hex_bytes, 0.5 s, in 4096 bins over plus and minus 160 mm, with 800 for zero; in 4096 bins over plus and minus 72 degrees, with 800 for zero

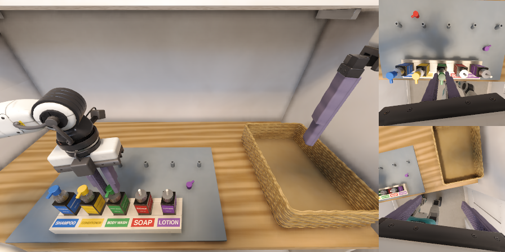R 277 169 169, 0 100 0, 94 0 -34, 128. L -224 391 226, 0 100 0, 99 0 17, 22. Base. Head 20 37. Camera 562, 0 60 80, 100 0 0

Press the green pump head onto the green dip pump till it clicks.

8008008008008008000007FF7FE7EA7FB801800E58800800800800800
